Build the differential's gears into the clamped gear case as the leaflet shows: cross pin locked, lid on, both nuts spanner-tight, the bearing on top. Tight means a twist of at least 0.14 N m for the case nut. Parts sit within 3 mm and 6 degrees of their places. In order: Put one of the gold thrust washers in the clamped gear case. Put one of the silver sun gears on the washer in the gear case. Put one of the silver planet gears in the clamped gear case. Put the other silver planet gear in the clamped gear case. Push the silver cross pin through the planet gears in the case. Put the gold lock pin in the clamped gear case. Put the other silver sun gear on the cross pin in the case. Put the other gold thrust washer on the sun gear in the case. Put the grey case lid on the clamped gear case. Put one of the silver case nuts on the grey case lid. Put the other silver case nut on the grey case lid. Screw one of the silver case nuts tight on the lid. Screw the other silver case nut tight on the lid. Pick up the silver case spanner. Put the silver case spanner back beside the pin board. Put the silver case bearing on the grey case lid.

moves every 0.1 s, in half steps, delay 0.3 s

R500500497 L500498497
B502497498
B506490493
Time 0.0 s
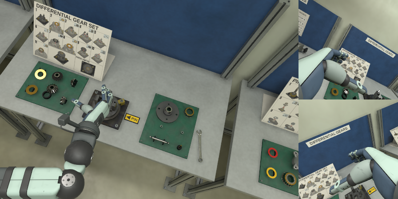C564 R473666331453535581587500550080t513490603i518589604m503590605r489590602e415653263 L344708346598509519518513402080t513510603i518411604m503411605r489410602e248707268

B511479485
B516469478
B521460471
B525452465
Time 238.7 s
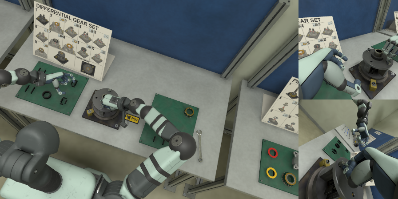C564 R478762362468594514414465537000t518537567i515538604m505537562r492534555e551690298 L439751380566567465453500412039t512496597i513425598m506464562r492466555e337713333

R487498513
R502502527i499503501
R514502529
R524500528i499504501
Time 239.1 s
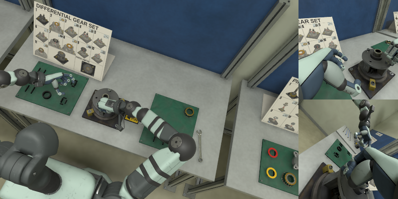C564 R473761360468594513413465536000t518537567i515537604m505537562r492534555e549690299 L438750379566566465453501412039t512496597i513425598m506464562r492466555e337713333

R529500518
R522502497
R510498480
R499496471i500501501
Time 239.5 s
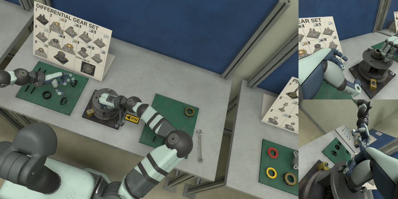C564 R477762365468594513413465536000t518537567i514540604m505537562r492534555e549691301 L438750380566566465453500412039t512496597i513425598m506464562r492466555e337712333

R489498468
R479500467i500502501
R478498484
R484498501i499503501
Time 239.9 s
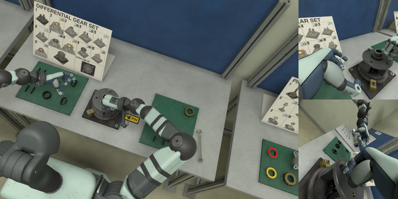C564 R477762360468594513414465536000t518537567i515537603m505537562r492534555e551690298 L439750380566567465453500412039t512496597i513425598m506464562r492466555e337713333

R494500515
R504500524i499500500
R513500525
R521498527i500499500
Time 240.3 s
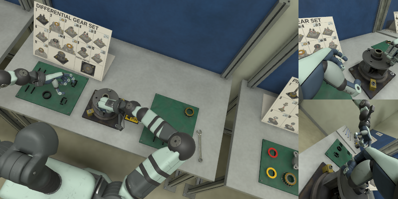C564 R474762360468594513413465536000t518537567i514540605m505537562r492534555e549690299 L438750380566566465453501412039t512496597i513425598m506464562r492466555e337713333

R526500515
R522500497
R510498480i501497499
R499496471i500499500
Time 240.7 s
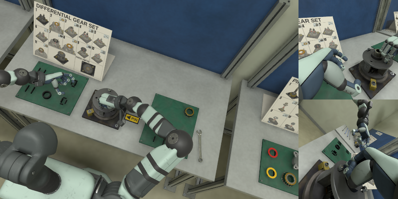C564 R476762365468594513413465536000t518537567i514542605m505537562r492534555e549691301 L438750380566566465453500412039t512496597i513425598m506464562r492466555e337712333

R487498468
R479498467
R477496482
R483498499
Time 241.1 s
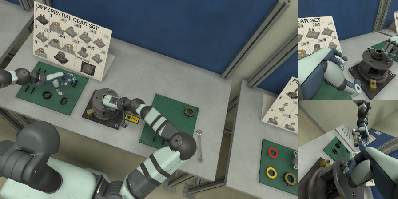C564 R477762360468594513413465536000t518537567i515537604m505537562r492534555e550690298 L439750380566567465453500412039t512496597i513425598m506464562r492466555e337713333

R492502515i500502501
R502502525
R513498527
R522498528
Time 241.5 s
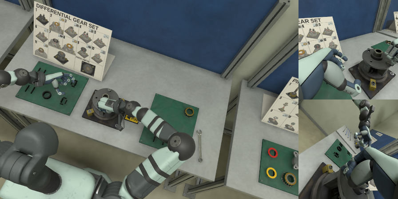C564 R473762360468594513413465536000t518537567i515538604m505537562r492534555e549689299 L438750380566566465453501412039t512496597i513425598m506464562r492466555e337713333

R525500517
R523500499i500497499
R512498479i500497499
R501498470
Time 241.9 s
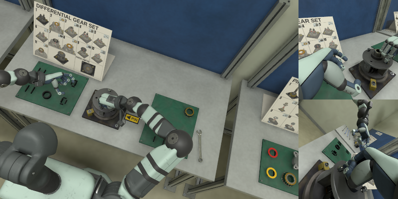C564 R477762365468594513413465536000t518537567i515542605m505537562r492534555e548690301 L438751380566566465453500412039t512496597i513425598m506464562r492466555e337712333

R494498477i500498500
hold
Ri500502501
Ri500501500
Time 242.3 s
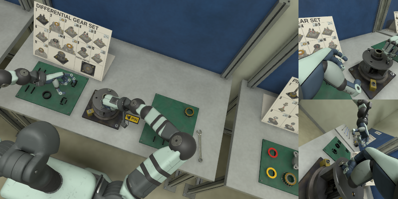C564 R478762362468594513413465536000t518537567i515538604m505537562r492534555e550690298 L439750380566567465453500412039t512496597i513425598m506464562r492466555e337713333

R499500498
R493500492i499504501
R486500484i499505502e504504499
R481498487
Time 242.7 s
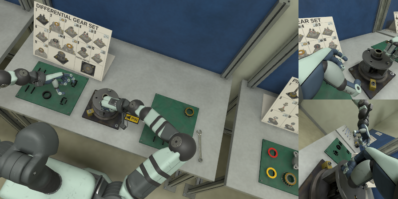C564 R477762361468594513413465536000t518537567i515536603m505537562r492534555e550690298 L438750380566567465453501412039t512496597i513425598m506464562r492466555e337713333

R484498497
R492498513
R501500523
R511500526
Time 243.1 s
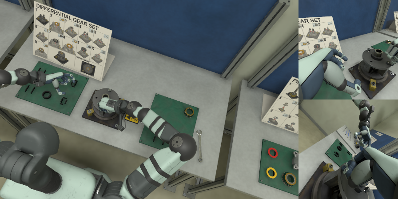C564 R474762359468594513413465536000t518537567i514541605m505537562r492534555e550690298 L438750379566567465453501412039t512496597i513425598m506464562r492466555e337713333

R521500527i500499500
R525500513i500497499
R522500495i500496499
R510498480
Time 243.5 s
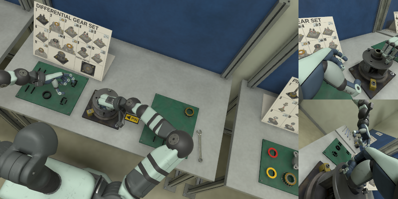C564 R475762365468594513413465536000t518537567i514544606m505537562r492534555e549691301 L438750380566566465453501412039t512496597i513425598m506464562r492466555e337712333

R499498471
R487498468
R478498465
R472498472
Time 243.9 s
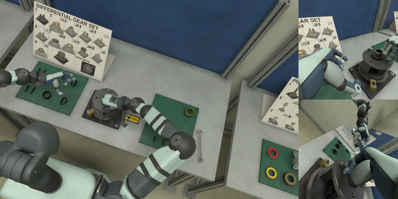C564 R478762363468594514414465537000t518537567i514540604m505537562r492534555e550690298 L439750380566567465453500412039t512496597i513425598m506464562r492466555e337713333

R479498494i499504501
R490502516
R503502528i500501500
R513500527i500499500
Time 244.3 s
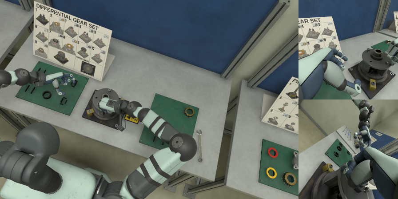C564 R474762359468594514413465536000t518537567i515540604m505537562r492534555e550689298 L438750379566567465453501412039t512496597i513425598m506464562r492466555e337713333

R522498522
R524498509i501496499
R520498496
R508498480i500498499
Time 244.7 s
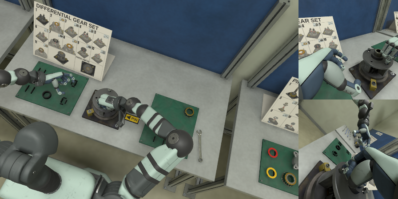C564 R476762365468594513413465536000t518537567i514542605m505537562r492534555e548691301 L438750380566566465453500412039t512496597i513425598m506464562r492466555e337712333

R499498471
R489498468
R477498463i500497499
R470500468i500499500
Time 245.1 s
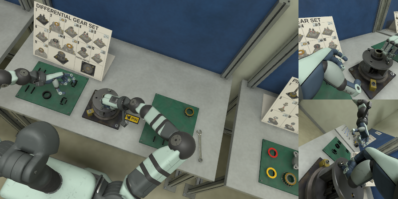C564 R478762363468594514414465536000t518537567i514541605m505537562r492534555e550690298 L438750380566567465453500412039t512496597i513425598m506464562r492466555e337713333

R467500475i500499500
R484496508
R500500525i500502501
R513502532
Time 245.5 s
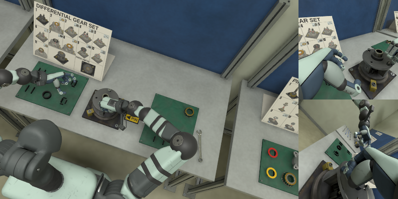C564 R474762359468594514413465536000t518537567i515538604m505537562r492534555e550689298 L438750379566567465453501412039t512496597i513425598m506464562r492466555e337713333

R522502529i500502501
R529500518
R522500495
R510496480i500498499
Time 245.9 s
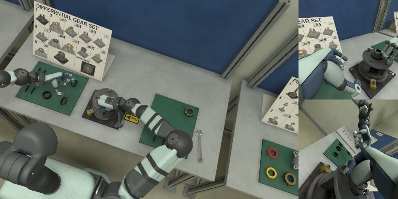C564 R475762365468594513413465536000t518537567i515542605m505537562r492534555e548690301 L438750380566566465453500412039t512496597i513425598m506464562r492466555e337712333

R499496471
R487498468
R479500469i499500500
R480498485
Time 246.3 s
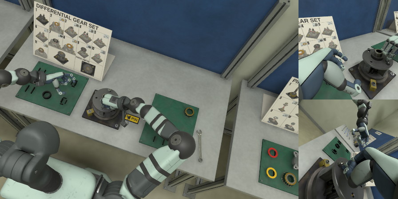C564 R478762362468594513413465536000t518537567i515537603m505537562r492534555e550690298 L439750380566567465453500412039t512496597i513425598m506464562r492466555e337713333

R484498501i500501501
R492500515i500502501
R503500522
R513498527i499504501
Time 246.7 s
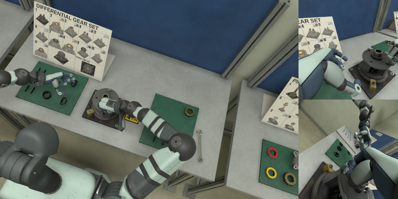C564 R474762359468594513413465536000t518537567i515538604m505537562r492534555e549689299 L438750380566566465453501412039t512496597i513425598m506464562r492466555e337713333

R521498533i499505502
R527500531i498507502
R532500527
R529500518i498507502e515504487
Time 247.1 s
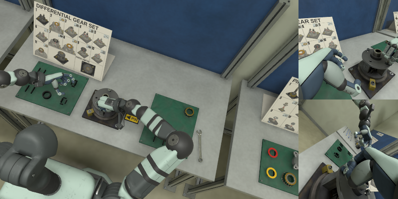C564 R474762360467594511413465535000t518536568i516535603m505537562r492534555e548690301 L438750378566567465453501412039t512496597i513425598m506464562r492466555e337712333

R521498508
R511498501i498505501
R503498495
R495498497
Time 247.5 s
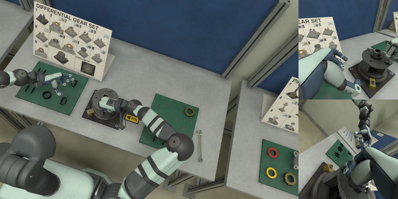C564 R475762359467594512413465535000t518537567i515542605m505537562r492534555e550691299 L438750379566566465453501412039t512496597i513425598m506464562r492466555e337712334

R491498503
R494498513
R499498523i498505501
R510498530i498505502
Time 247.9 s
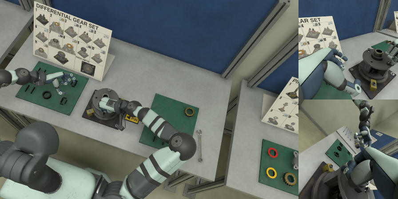C564 R474762360468594513413465536000t518537567i515538604m505537562r492534555e550690299 L439750380566567465453500412039t512496597i513425598m506464562r492466555e337712334

R520498535i498509503
R526498534
R531498530i498509503
R529498518i497509503
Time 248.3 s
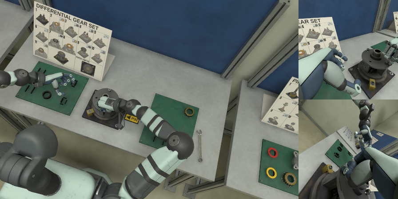C564 R474762360467594511413465534000t518537567i515536603m505537562r492534555e549691301 L438750378566567465453501412039t512496597i513425598m506464562r492466555e337712333

R522498510i497508502
R511498501
R499498496
R493498498
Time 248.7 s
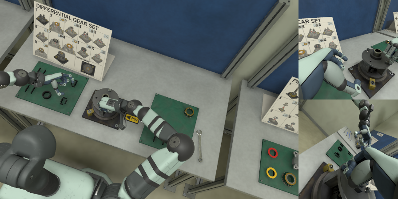C564 R475762359467594512413465535000t518537567i514543605m505537562r492534555e550690299 L438750379566566465453501412039t512496597i513425598m506464562r492466555e337712334

R489498504
R492498513i498504501
R499496523
R511498532
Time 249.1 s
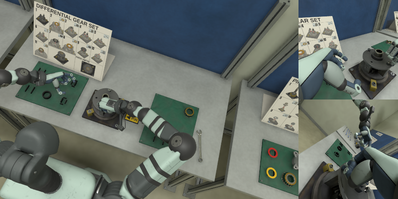C564 R474762359468594513413465536000t518537567i514540605m505537562r492534555e550689299 L439750380566567465453500412039t512496597i513425598m506464562r492466555e337712334

R521498537
R528498535
R531498530i497511503
R528498520i497511503
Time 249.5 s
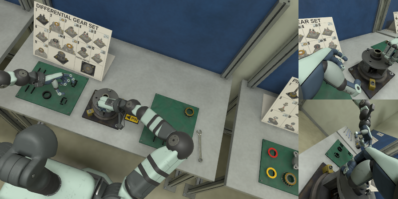C564 R474762360467594511413466534000t518537567i515536603m505537562r492534555e548690301 L438750378566567466453501412039t512496597i513425598m506464562r492466555e337712333

R522498510i497510503
R511498503i497509502
R501498497
R493496498i498504501
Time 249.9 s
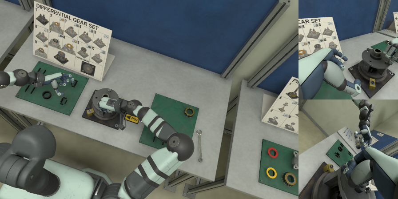C564 R476762359467594512413465535000t518537567i514543606m505537562r492534555e550690299 L438750379566566465453501412039t512496597i513425598m506464562r492466555e337712334

R486494503
R480484504
R480472509i498504501
R482466510i500496499
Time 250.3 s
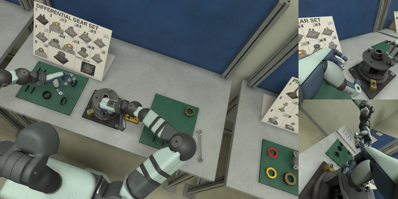C564 R474761359468594513413465536000t518537567i514545606m505537562r492534555e549689299 L439750380566567465453500412039t512496597i513425598m506464562r492466555e337712334

R489466510i501494498
R496478506i501494498
hold
hold
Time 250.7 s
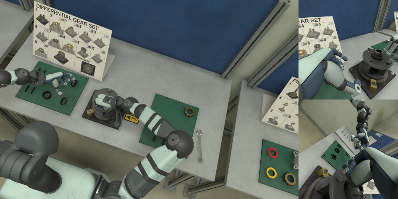C564 R471756362468594513413465536000t518537567i514544606m505537562r492534555e547686299 L438750380566566465453501412039t512496597i513425598m506464562r492466555e337712333

hold
R504492518
R509486539
R517486564e489520531
R524492578
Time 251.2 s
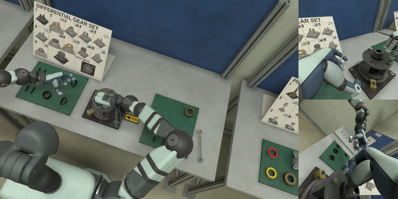C564 R470755362468594513413465536000t518537567i514540604m505537562r492534555e546686300 L438750380566566465453501412039t512496597i513425598m506464562r492466555e337712333

R532506576
R535522560
R532530532
R521532508
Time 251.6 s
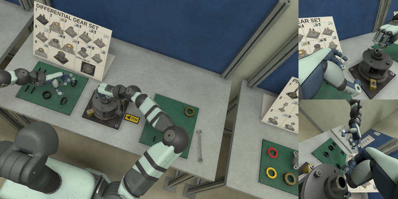C564 R474753377468594513413465536000t518537567i514540604m505537562r492534555e543690307 L438750380566567465453501412039t512496597i513425598m506464562r492466555e337712333

R514528497
R508526497
R509514510
R513504521
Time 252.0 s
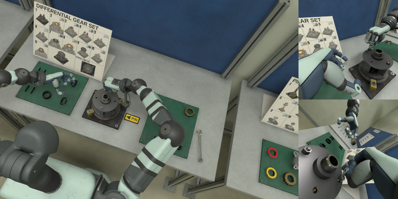C564 R480760383468594513413465536000t518537567i514540604m505537562r492534555e543695310 L438750380566567465453501412039t512496597i513425598m506464562r492466555e337712333

R517498526i499503501
R522498522i500497499
R524500509
R519498494i501495499
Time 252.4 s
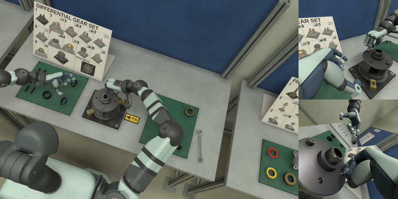C564 R481762387468594513413465535000t518537567i514544606m505537562r492534555e542698312 L438750380566566465453501412039t512496597i513425598m506464562r492466555e337712333

R508498480
R497498472
R488498470
R480498471i499503501
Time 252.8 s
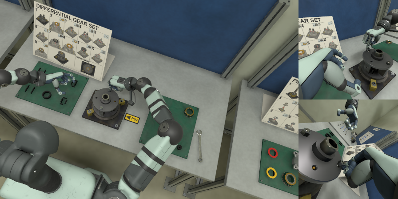C564 R485762388468594513413465536000t518537567i514540605m505537562r492534555e543698311 L438750380566567465453500412039t512496597i513425598m506464562r492466555e337712333

R480496485
R485498499i499504501
R492500515
R501500523i500501500
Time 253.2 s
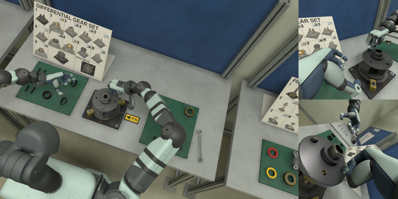C564 R483762383468594513413465536000t518537567i515538604m505537562r492534555e544696309 L438750379566567465453501412039t512496597i513425598m506464562r492466555e337712333

R513500527i500503501
R520500523i499503501
R523500511i500496499
R520498496
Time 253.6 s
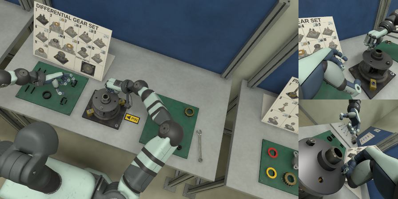C564 R481762386467594513413465535000t518537567i514543605m505537562r492534555e542698312 L438750380566566465453501412039t512496597i513425598m506464562r492466555e337712333

R510498480
R501498470
R490498470
R480496471
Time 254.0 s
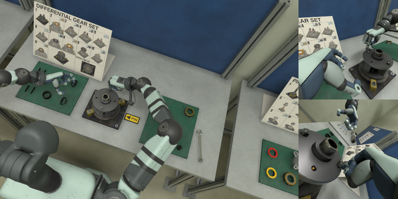C564 R485762388468594513413465536000t518537567i514540604m505537562r492534555e543698311 L438750380566567465453500412039t512496597i513425598m506464562r492466555e337712333

R478496484
R483500499i499503501
R492500515
R502500525
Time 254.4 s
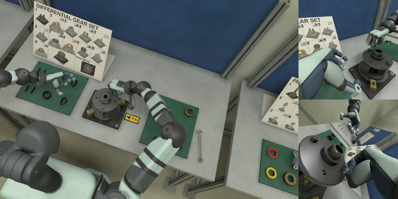C564 R482761383468594513413465536000t518537567i515539604m505537562r492534555e544696309 L438750379566567465453501412039t512496597i513425598m506464562r492466555e337712333

R513498527
R523498526
R525500513
R522500495
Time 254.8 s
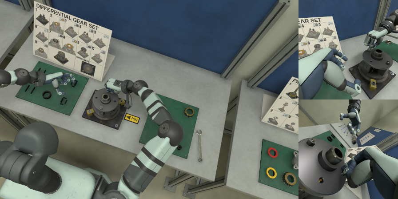C564 R481762386467594513413465535000t518537567i514543605m505537562r492534555e542698312 L438750379566566465453501412039t512496597i513425598m506464562r492466555e337712333

R510498480i500498499
R499496471i500499500
R488498470e511498488
R476498466i500499500
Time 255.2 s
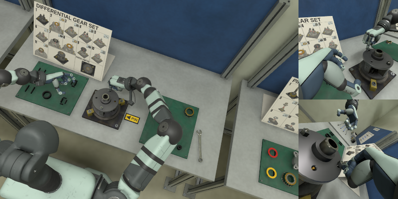C564 R485762388468594513413465536000t518537567i514541605m505537562r492534555e543698311 L438750380566567465453500412039t512496597i513425598m506464562r492466555e337712333

R477496480i500501501
R483496499i499503501
R492502515
R502502525
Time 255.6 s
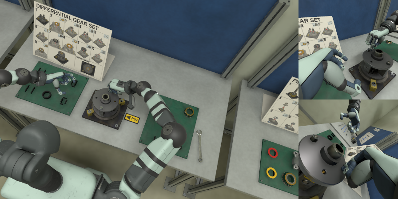C564 R483762383468594513413465536000t518537567i515538604m505537562r492534555e545697309 L438750379566567465453501412039t512496597i513425598m506464562r492466555e337713333

R513500527
R524500528i500503501
R527500516i500499500
R522500497i501496499
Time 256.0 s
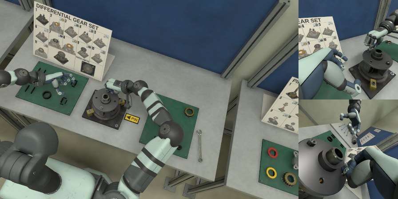C564 R481762386468594513413465535000t518537567i514543606m505537562r492534555e542698312 L438750379566566465453501412039t512496597i513425598m506464562r492466555e337713333

R510496480
R498496469
R489498468
R479498467
